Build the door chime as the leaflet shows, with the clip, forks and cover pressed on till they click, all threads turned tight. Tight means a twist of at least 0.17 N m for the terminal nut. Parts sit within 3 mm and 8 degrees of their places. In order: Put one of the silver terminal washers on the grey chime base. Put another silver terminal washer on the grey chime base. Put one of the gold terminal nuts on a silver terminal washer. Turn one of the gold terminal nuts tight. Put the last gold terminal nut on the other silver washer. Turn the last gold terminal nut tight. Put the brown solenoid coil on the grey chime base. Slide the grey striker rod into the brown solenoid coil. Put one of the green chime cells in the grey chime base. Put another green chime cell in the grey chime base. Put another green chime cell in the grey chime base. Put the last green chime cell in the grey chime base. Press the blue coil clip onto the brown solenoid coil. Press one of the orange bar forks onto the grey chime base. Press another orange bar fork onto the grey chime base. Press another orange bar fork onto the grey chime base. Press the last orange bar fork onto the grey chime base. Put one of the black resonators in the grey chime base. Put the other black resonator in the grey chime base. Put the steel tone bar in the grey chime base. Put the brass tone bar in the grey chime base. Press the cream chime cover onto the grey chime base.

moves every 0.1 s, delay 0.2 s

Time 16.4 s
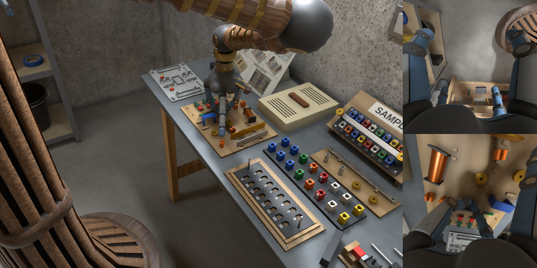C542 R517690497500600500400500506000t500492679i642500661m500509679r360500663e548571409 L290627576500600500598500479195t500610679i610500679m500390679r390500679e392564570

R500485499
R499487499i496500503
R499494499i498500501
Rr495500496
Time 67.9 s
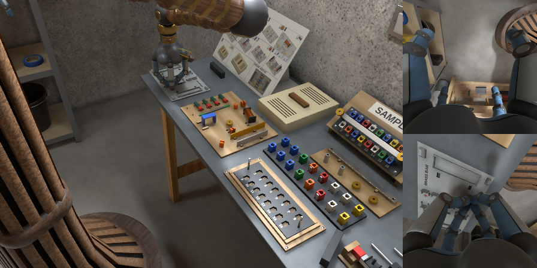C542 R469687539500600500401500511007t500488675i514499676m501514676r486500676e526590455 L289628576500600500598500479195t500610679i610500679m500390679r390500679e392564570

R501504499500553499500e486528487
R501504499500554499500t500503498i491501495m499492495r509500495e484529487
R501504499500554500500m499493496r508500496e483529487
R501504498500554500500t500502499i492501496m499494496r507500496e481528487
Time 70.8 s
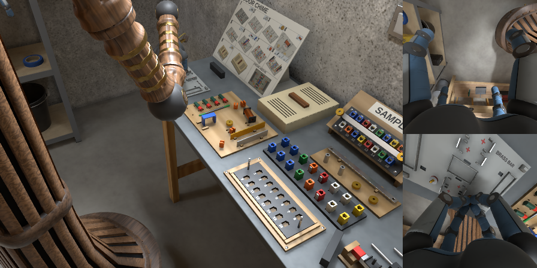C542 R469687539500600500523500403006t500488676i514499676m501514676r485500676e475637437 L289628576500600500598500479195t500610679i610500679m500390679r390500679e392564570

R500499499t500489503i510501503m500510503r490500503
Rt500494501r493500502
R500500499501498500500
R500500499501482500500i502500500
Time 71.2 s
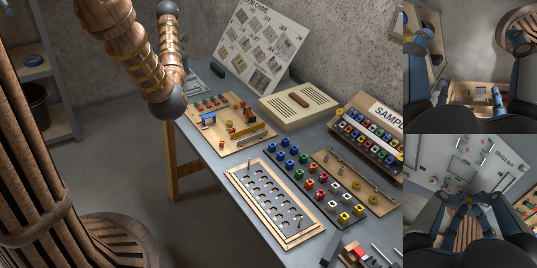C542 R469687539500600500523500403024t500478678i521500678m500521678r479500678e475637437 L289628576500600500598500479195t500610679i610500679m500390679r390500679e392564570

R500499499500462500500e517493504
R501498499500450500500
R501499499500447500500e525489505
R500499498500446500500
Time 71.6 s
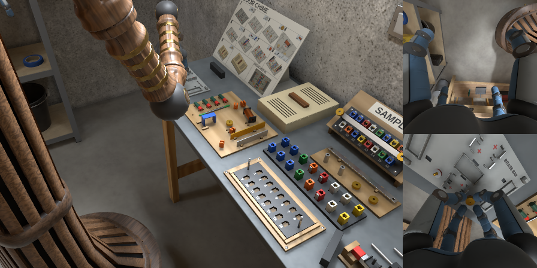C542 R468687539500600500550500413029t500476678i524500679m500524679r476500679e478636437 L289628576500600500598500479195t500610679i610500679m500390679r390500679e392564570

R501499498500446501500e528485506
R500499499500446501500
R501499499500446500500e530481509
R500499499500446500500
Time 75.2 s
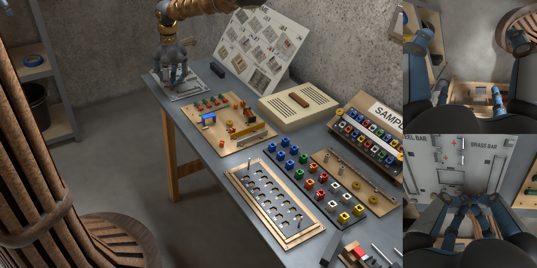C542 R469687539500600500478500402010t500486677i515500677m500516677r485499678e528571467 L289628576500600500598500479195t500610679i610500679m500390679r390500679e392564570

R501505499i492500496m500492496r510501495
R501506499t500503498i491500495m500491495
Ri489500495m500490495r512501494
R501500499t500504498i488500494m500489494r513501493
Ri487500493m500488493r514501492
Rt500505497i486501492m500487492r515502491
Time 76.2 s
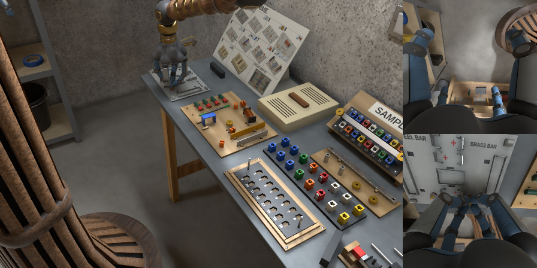C542 R469687539500600500478500402008t500488675i515499677m500515677r485499678e529571467 L289628576500600500598500479195t500610679i610500679m500390679r390500679e392565570

R500508499t500509495i481501488r521501487
Rt500509494i480501487m500480487r522501486
R500508499t500510494i479501486m500479487r523501485
Rt500511493i477501485m500478486r524501484
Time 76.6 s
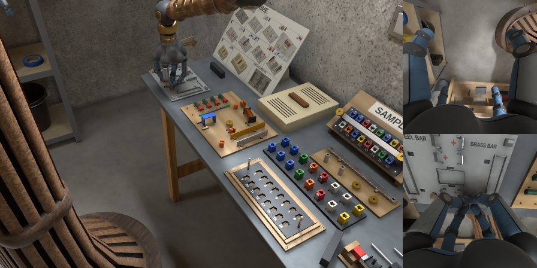C542 R469687539500600500478500402008t500488675i515499677m500515677r486499678e528571467 L289627576500600500598500479195t500610679i610500679m500390679r390500679e392564570

Rm499477485r525501484
R500508499501504501500t500512492i475501484m499476484r526501483
R500508499501522500500t500513492i474501483r527501482
R500508499500540500500t500514491i473501482m499474483r528501481e496520492
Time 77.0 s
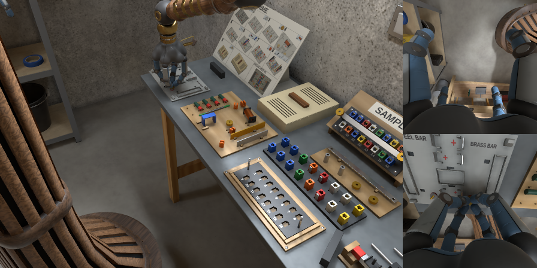C542 R469687539500600500478500402007t500488675i515499677m501515677r486499678e528571467 L289628576500600500598500479195t500610679i610500679m500390679r390500679e392565570

R500508499500549500500i472502481m498474482r528500480e496523490
R500508499501551500500t500514490i472504480m496473481r529498479e496526487
R500508499501551500500t500515490i471504479m496472480e495527487
R500508499500551501500t500516489i470504478m496471479r530498478e493527487
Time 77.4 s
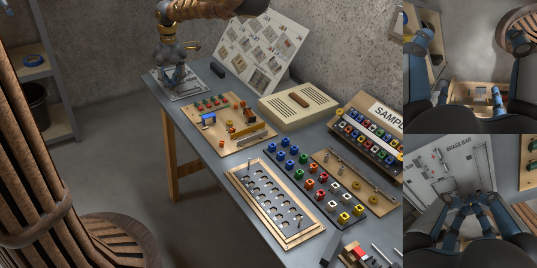C542 R469687539501600500426500432006t500489675i515496677m504515677r487502677e528579462 L289628576500600500598500479195t500610679i610500679m500390679r390500679e392565570

R500508499500551501500i469504478r531498477e492528487
R500508499501551500500e490528487
R499508499501551500500e489529487
R499508499500552500500e487530487
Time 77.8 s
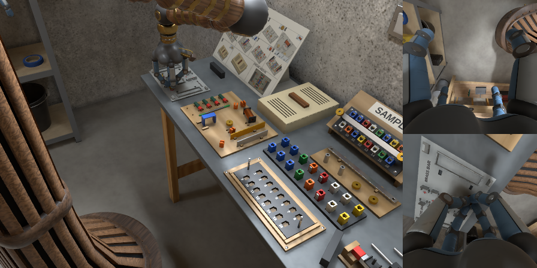C542 R469687539500600500400500493006t500489675i515496677m504514677r487502677e526587458 L289628576500600500598500479195t500610679i610500679m500390679r390500679e392564570

R500508499500553500500e485530487
R500508499501553500500e484530486
R500508499501553500500e482530486
R499508500501553500500e480530487
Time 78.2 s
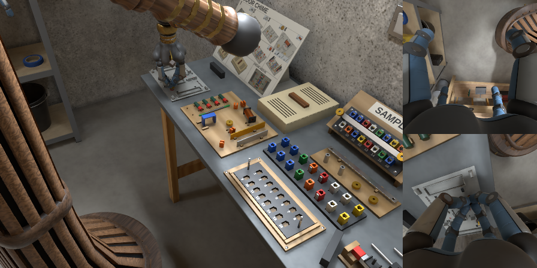C542 R469687539501600499424501566006t500489675i515496677m504514677r487501677e522598452 L289628576500600500598500479195t500610679i610500679m500390679r390500679e392564570

R499508500501554500500e478529488
R500508499501555500500e477529487
R500508499500553500500e475528488
R500508499500535500500e482519493
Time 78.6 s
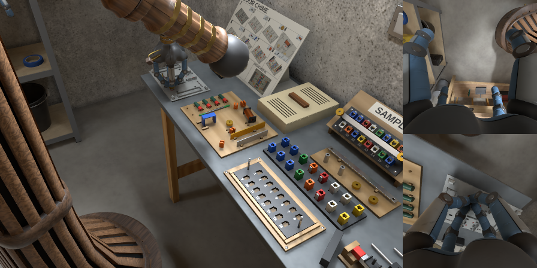C542 R469687539500600499505501600006t500489675i514495677m504514676r487501677e512612445 L289627576500600500598500479195t500610679i610500679m500390679r390500679e392564570

R499508499501513500500
hold
hold
R499507500500516500500
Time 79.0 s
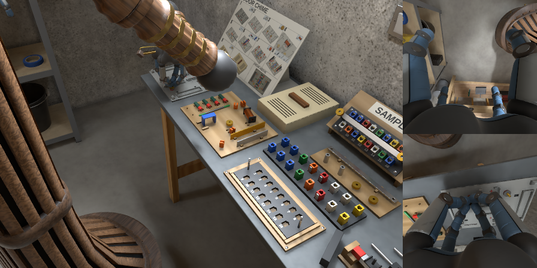C542 R469687539500600499545501589006t500489675i514496677m504514676r487501677e508617443 L289628576500600500598500479195t500610679i610500679m500390679r390500679e392565570

R499508499500529500500
R499508499501521500500
hold
hold
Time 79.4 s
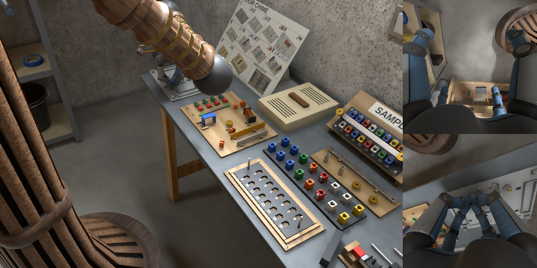C542 R469687539500600499566501575006t500489675i514496677m504514676r487501677e504621441 L289628576500600500598500479195t500610679i610500679m500390679r390500679e392564570

hold
R499507500500522500500e489508499
R499507500500540500500e480515496
R499508499500529500500
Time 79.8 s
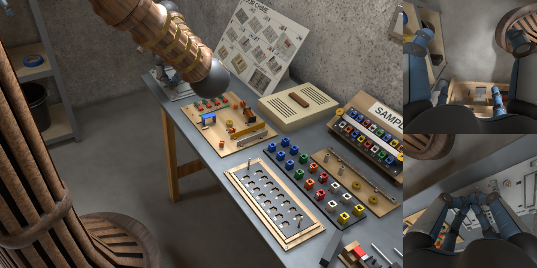C542 R469687539500600500568500574006t500489675i514496677m504514676r487501677e504621441 L289628576500600500598500479195t500610679i610500679m500390679r390500679e392564570

hold
R500507499501502500500
hold
hold
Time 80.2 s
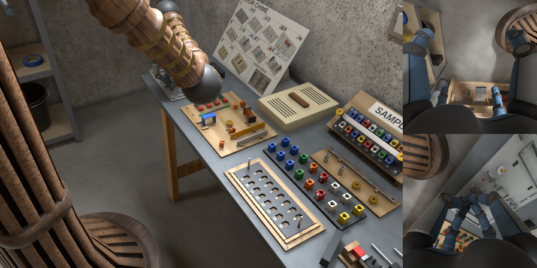C542 R469687539500600499590501543006t500489675i514496677m504514676r487501677e499625440 L289628576500600500598500479195t500610679i610500679m500390679r390500679e392564570

R499507500500522500500
R499507500500540500500e477514497
R500507499500529500500
R500507499500511500500
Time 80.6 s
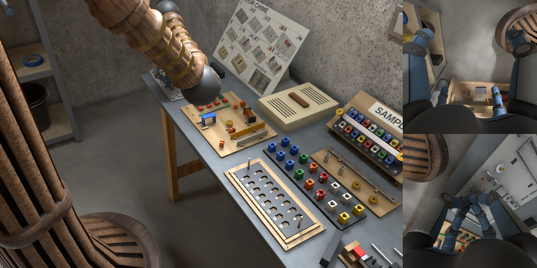C542 R469687539500600499597501523006t500489675i514495677m504514676r487501677e494628439 L289628576500600500598500479195t500610679i610500679m500390679r390500679e392564570

hold
hold
R500507499501522500500
R500507499501540500500e479512497
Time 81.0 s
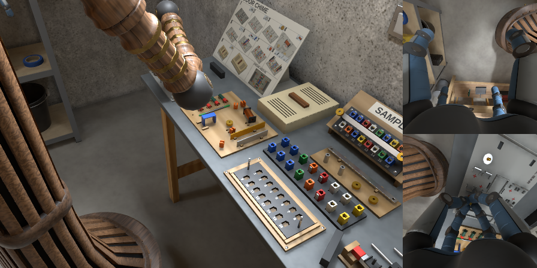C542 R469687539499600499600501506006t500489675i514495677m504514676r487501677e493629439 L289628576500600500598500479195t500610679i610500679m500390679r390500679e392564570

R500507500500530500500
hold
hold
R500507499
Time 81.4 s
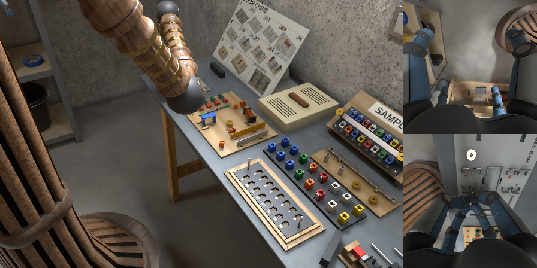C542 R469687539499600500595501469006t500489675i514495677m504514677r487502677e487632438 L289628576500600500598500479195t500610679i610500679m500390679r390500679e392565570

R500507499500504500500
R500507499500517500500
R500507499500528500500
R500507499500522500500
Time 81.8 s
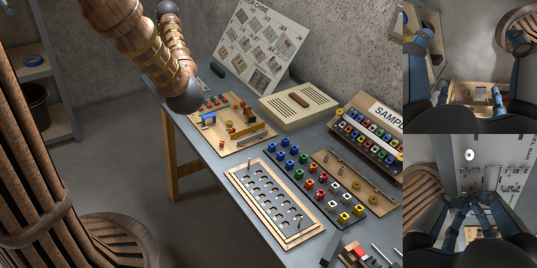C542 R469687539499600499595500468006t500489675i514495677m504514677r487502677e487632438 L289628576500600500598500479195t500610679i610500679m500390679r390500679e393565570

hold
hold
R500504499501496500500t500520486i465506474m494467475r535496473
R500501499501491500500t500521485i464505472m496466473r536496471e506497501
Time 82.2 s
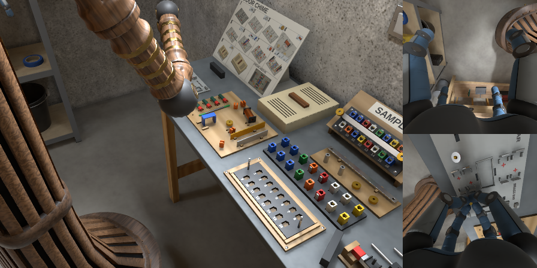C542 R468687539499600499583500444006t500488676i515494677m506514677r487504677e483634438 L289628576500600500598500479195t500610679i610500679m500390679r390500679e393565570

R500500499500494500500t500513490i474504481m496475482r527496480
Rt500499498i493504494m496494495r507497494
Rt500489503i508504501m496508502r491497501
R500500499t500488504i511504503m496511503r489497502
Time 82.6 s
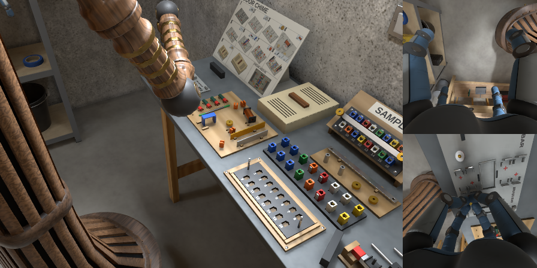C542 R469687539499600499588500452006t500488675i514494677m505514677r486503677e484633438 L290628576500600500598500479195t500610679i610500679m500390679r390500679e393564570

Ri512505504m496512504r488498503
Ri505502501m498506501r494500501
Ri501501500m499501500r499500500
R500499499501496500500
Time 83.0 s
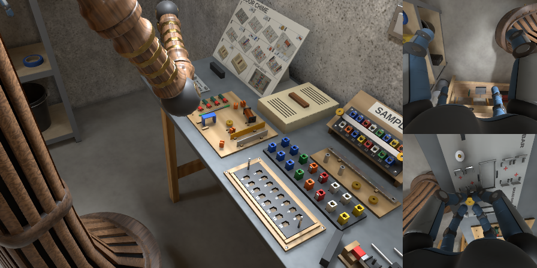C542 R468687539499600499587500451028t500476679i525500679m500524679r475500679e484633437 L289628576500600500598500479195t500610679i610500679m500390679r390500679e392564570

R500499499501477500500
R500499499500456500500e523487506
R501499499500446500500
R501499499500444500500e532480509
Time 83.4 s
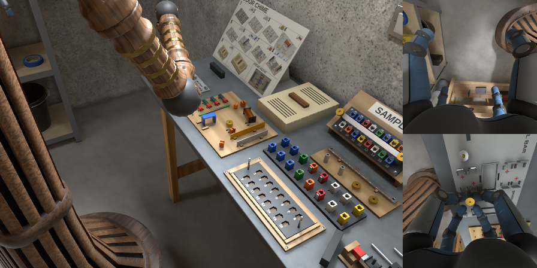C542 R468687540499600500594501465029t500476679i525500679m500524679r475500679e486633437 L289628576500600500598500479195t500610679i610500679m500390679r390500679e392564570

R501499498500444500500
R501499498500444500500e531476511
R500499499499444501500
R501499499499445501500
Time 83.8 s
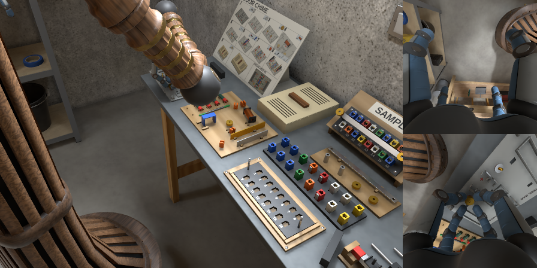C542 R468687540501600500588499547029t500476679i525500679m500524679r476500679e499625440 L289628576500600500598500479195t500610679i610500679m500390679r390500679e392564570

R500499499500446501500e525474513
R500499499500447501500t500501500i499500500m500499500
R501500499500463500500t500505500i495500500m500495500r504500500
R501502498500485500500t500505500
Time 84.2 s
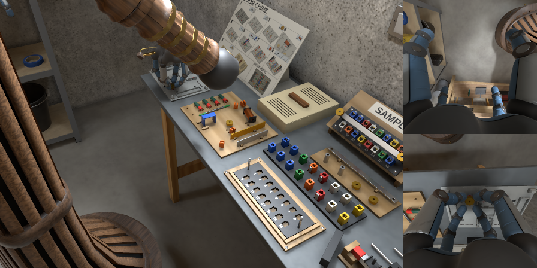C542 R468687540501600500523500597029t500476679i525500679m500524679r476500679e511614444 L289628576500600500598500479195t500610679i610500679m500390679r390500679e392564570

Rt500505500i495500500m500495500r505500500
Rt500505500i495500500m500495500r505500500
R500500499t500500499i500500499m501500500r505500500
Rt500499499r505500500
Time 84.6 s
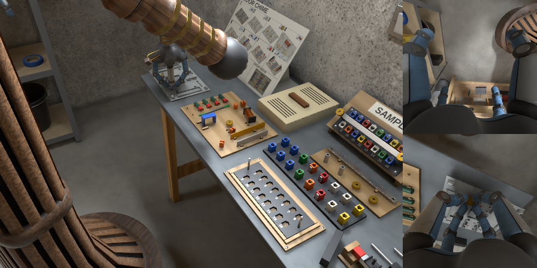C542 R468687539501600500489500599020t500481679i521500679m500520679r480500679e515609446 L289628576500600500598500479195t500610679i610500679m500390679r390500679e392564570

Rt500508496i490500495m500490495r508500496
Rr506500496
Rt500507498r506500496
hold
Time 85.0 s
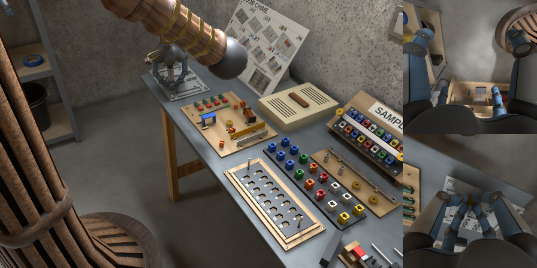C542 R469687540501600500490500599018t500482678i520500678m500519679r483500679e515609446 L289628576500600500598500479195t500610679i610500679m500390679r390500679e392564570

R500503498t500502499i493500497m501494497r505500497
R500505498t500503498i492500496m501493496r506500496
R500507498i491500496m501492496r507500496
R500509498t500504498i490500495m501491495r508500495
Rt500505497i489500494m501490494r509500494
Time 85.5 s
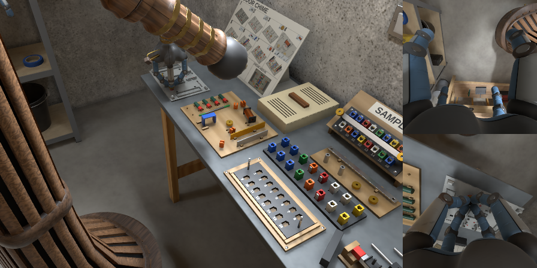C542 R468687540501600500490500599007t500487677i515500677m499514677r485500677e515609446 L289628576500600500598500479195t500610679i610500679m500390679r390500679e392564570

Rt500506497i488500494m501489494r511500494
Rt500507496i487500493m501487493r512500493
Rt500508496i486500492m501486492r513500493
R500509498500500500500i485500492m501485492r514500492
Rt500509495i483500491m501484491r515500491
R500510498500501500500t500510494i482500490m501483490r516500490
R500510498500513500500t500511494i481500489m501482489r517500489e494506499
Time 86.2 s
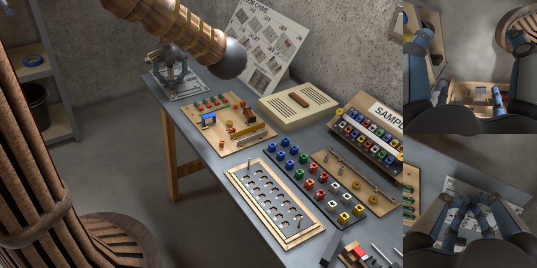C542 R468687540500600500489500599007t500487677i515500677m499514677r485500677e515609446 L289628576500600500598500479195t500610679i610500679m500390679r390500679e392565570

R500510498500529500500t500512493i480500488m501481488r518500489
R500510498500538500500i479501487m500480487r519499488
R500510498500540499500t500513492i478503486m498479486r520498487
R500510498500529499500t500513492i477504486m497478486r521497487e485515495
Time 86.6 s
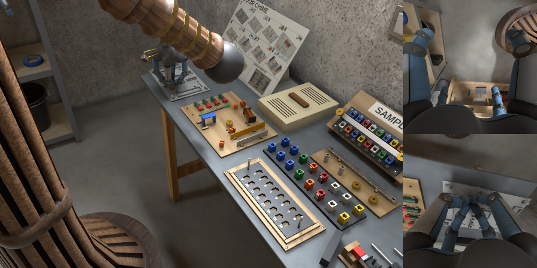C542 R468687540500600500517500599007t500488676i515497677m502514677r486503677e513612445 L289628576500600500598500479195t500610679i610500679m500390679r390500679e392564570

R500510498500513500500t500514492i477505485m496478486r522495486
Rt500515491i476505484m495476484r523495485
Rt500515490i475506483r523494484
R500510498500501499500t500516490i474504483m496475483r524496484
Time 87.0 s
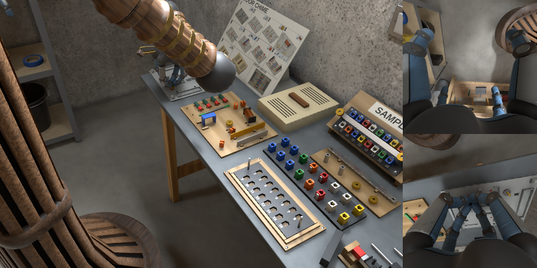C542 R469687540499600500548501588006t500488676i515494677m505513676r487506676e508617443 L289628576500600500598500479195t500610679i610500679m500390679r390500679e392565570

R500506498t500512492i478504486m496479486r520496487
R500501498t500501498i492504495m496493495r506496495
R500498498t500490502i506504501m496507501r493496501
R500495498t500488503i510504503m496511503r489496503
R500489498i511504503m496513504r488496504
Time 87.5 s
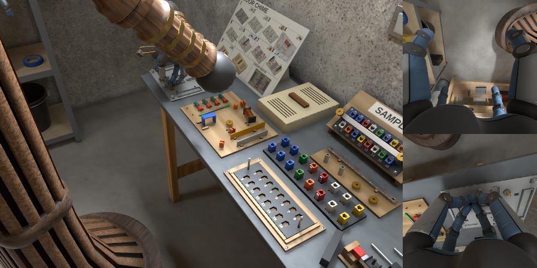C542 R468687540500600499548501588006t500488676i515495677m505513676r486506676e507618443 L289628576500600500598500479195t500610679i610500679m500390679r390500679e392565570

R500484498i506502502m498507502r494498502
R508480490500496500500i502501500m499502500
R520477478500490500500e521490484
R533482467500482500500t500499500i501500500m500501500r499500500e530486470
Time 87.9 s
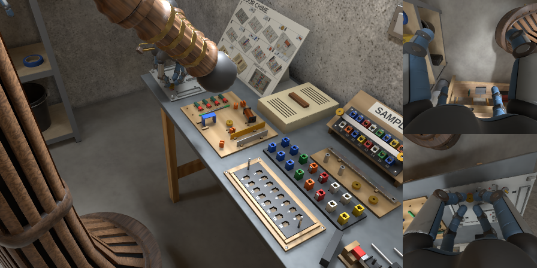C542 R468683539500600500548500588029t500476679i524500679m500525679r475500679e508617443 L289627576500600500598500479195t500610679i610500679m500390679r390500679e392564570

R541491458500474500500m500501500e534484460
R545497454499468500500e535480455
R545499453499465500500e535474455
R545500453499463500500e534469455
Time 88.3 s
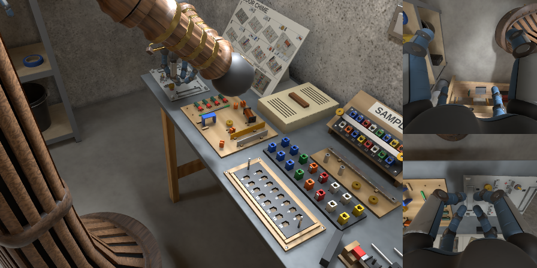C542 R481676526501600501524499597031t500475679i525500679m500525679r475500679e520612429 L289628576500600500598500479195t500610679i610500679m500390679r390500679e392564570

R545500453498463500500e532466455
R545500454498463500500e528463456
R545500454499464501500e524461456
R543502455499468501500
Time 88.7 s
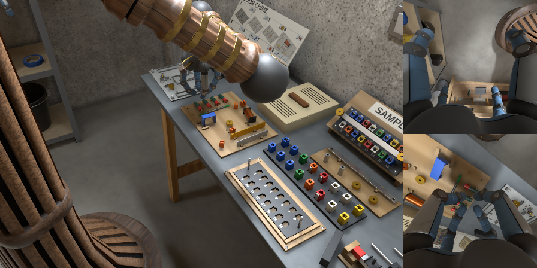C542 R503676504501600501463500593031t500475679i525500679m500525679r475500679e537595402 L289627576500600500598500479195t500610679i610500679m500390679r390500679e392564570

R540504457499473500500
R530508468500480500500
R517513482500488500500
R506511492499495500500
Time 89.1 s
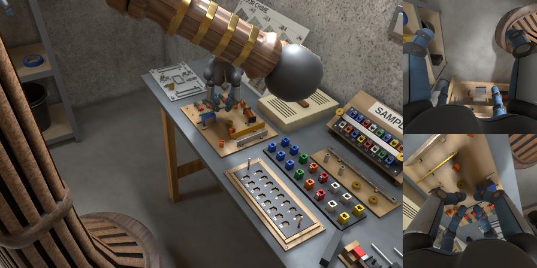C542 R519677486500600500428500569031t500475679i525500679m500525679r475500679e542584387 L290627576500600500598500479195t500610679i610500679m500390679r390500679e392564570

R501505498
R500500500500500499500
hold
R499499499
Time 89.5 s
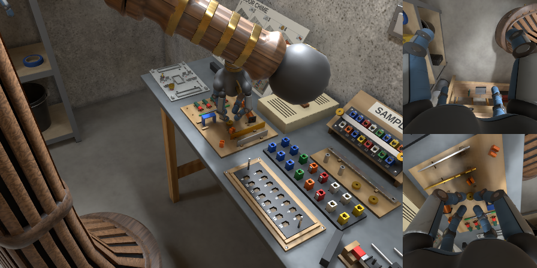C542 R524681481500600500420500561031t500475679i525500679m500525679r475500679e542582382 L290627576500600500598500479195t500610679i610500679m500390679r390500679e392564570

R499503499500501500500
R498509499500502500500
R498513499500502500500
R498515499
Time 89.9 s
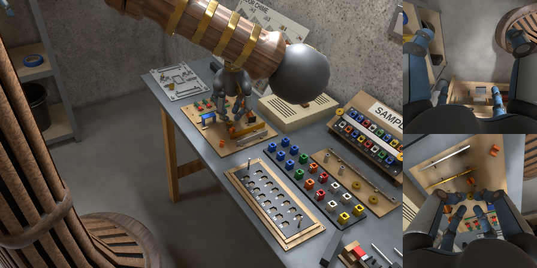C542 R524682481500600500421500561031t500475679i525500679m500525679r475500679e541583383 L290627576500600500598500479195t500610679i610500679m500390679r390500679e392564570

R499514500500501500500
R500510500
R499504499
R499501499
